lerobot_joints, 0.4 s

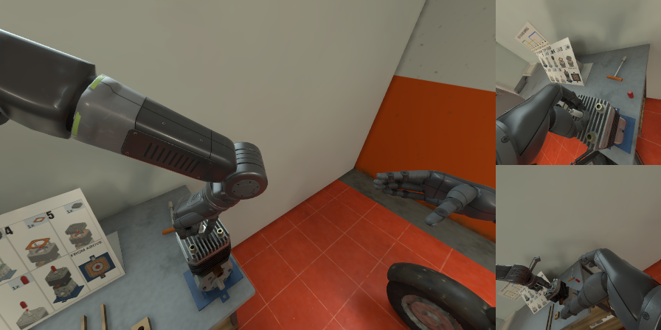R joints 25 127 -62 118 33 60 137, 279 -353 371, 1 98 -17, 100 -2 -6, 96, tips 15 -12 123, 21 106 124, 4 106 125, -13 107 122, -28 104 102. L joints 131 0 -122 109 115 -89 163, 348 52 256, -1 0 -100, -27 -96 0, 16, tips 15 -31 124, 24 -63 126, 6 -61 125, -10 -40 65, -22 -39 59. Torso joints 384. Base. Camera 76 -17 640, 79 -12 -61, -15 -99 0
{"right_j1.pos": 25.4, "right_j2.pos": 127.2, "right_j3.pos": -61.8, "right_j4.pos": 118.0, "right_j5.pos": 33.5, "right_j6.pos": 59.9, "right_j7.pos": 136.6, "right_grip.pos": 100, "right_thumb_x.pos": 15.0, "right_thumb_y.pos": -12.1, "right_thumb_z.pos": 123.1, "right_index_x.pos": 21.1, "right_index_y.pos": 105.7, "right_index_z.pos": 124.2, "right_middle_x.pos": 4.0, "right_middle_y.pos": 106.3, "right_middle_z.pos": 125.3, "right_ring_x.pos": -12.5, "right_ring_y.pos": 106.9, "right_ring_z.pos": 121.6, "right_little_x.pos": -28.1, "right_little_y.pos": 104.4, "right_little_z.pos": 102.2, "left_j1.pos": 130.7, "left_j2.pos": 0.1, "left_j3.pos": -122.0, "left_j4.pos": 108.9, "left_j5.pos": 114.7, "left_j6.pos": -88.8, "left_j7.pos": 162.6, "left_grip.pos": 16, "left_thumb_x.pos": 15.0, "left_thumb_y.pos": -31.4, "left_thumb_z.pos": 124.4, "left_index_x.pos": 23.9, "left_index_y.pos": -62.5, "left_index_z.pos": 126.2, "left_middle_x.pos": 6.4, "left_middle_y.pos": -61.4, "left_middle_z.pos": 125.4, "left_ring_x.pos": -9.6, "left_ring_y.pos": -40.5, "left_ring_z.pos": 65.4, "left_little_x.pos": -21.5, "left_little_y.pos": -39.2, "left_little_z.pos": 59.0, "t1.pos": 383.7, "forward.pos": 0.0, "left.pos": 0.0, "turn_left.pos": 0.0}

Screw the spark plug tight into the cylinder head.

{"right_j1.pos": 25.5, "right_j2.pos": 127.4, "right_j3.pos": -61.7, "right_j4.pos": 117.9, "right_j5.pos": 33.5, "right_j6.pos": 60.1, "right_j7.pos": 136.9, "right_grip.pos": 100, "right_thumb_x.pos": 14.9, "right_thumb_y.pos": -12.0, "right_thumb_z.pos": 123.1, "right_index_x.pos": 21.1, "right_index_y.pos": 105.6, "right_index_z.pos": 124.2, "right_middle_x.pos": 3.9, "right_middle_y.pos": 106.3, "right_middle_z.pos": 125.3, "right_ring_x.pos": -12.6, "right_ring_y.pos": 106.7, "right_ring_z.pos": 121.6, "right_little_x.pos": -28.2, "right_little_y.pos": 104.3, "right_little_z.pos": 102.2, "left_j1.pos": 130.5, "left_j2.pos": 15.0, "left_j3.pos": -117.9, "left_j4.pos": 130.1, "left_j5.pos": 80.7, "left_j6.pos": -76.3, "left_j7.pos": 130.0, "left_grip.pos": 1, "left_thumb_x.pos": 17.0, "left_thumb_y.pos": -49.4, "left_thumb_z.pos": 118.4, "left_index_x.pos": 21.9, "left_index_y.pos": -50.5, "left_index_z.pos": 122.2, "left_middle_x.pos": 5.4, "left_middle_y.pos": -53.4, "left_middle_z.pos": 121.4, "left_ring_x.pos": -9.5, "left_ring_y.pos": -40.4, "left_ring_z.pos": 60.2, "left_little_x.pos": -20.1, "left_little_y.pos": -39.2, "left_little_z.pos": 54.9, "t1.pos": 381.9, "forward.pos": 0.1, "left.pos": 0.0, "turn_left.pos": 0.0}
